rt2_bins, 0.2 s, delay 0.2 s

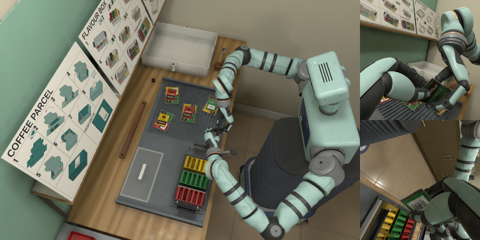R 499 41 220, 41 34 -84, -78 61 -14, 3, tips 13 31 104, 18 46 106, 3 47 106. L 512 70 254, -43 -77 -47, -77 59 -26, 0, tips 13 -34 105, 18 -46 105, 4 -45 106. Base. Camera 655 699 1343, 1 -52 -85, -100 -7 2

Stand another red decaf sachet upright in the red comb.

0 124 120 125 128 128 128 136 128 119 128 127 137 128 128 137 128 132 135 133 128 128 128 255 128 128 128 128 128 128 128 128 128 128 128 128
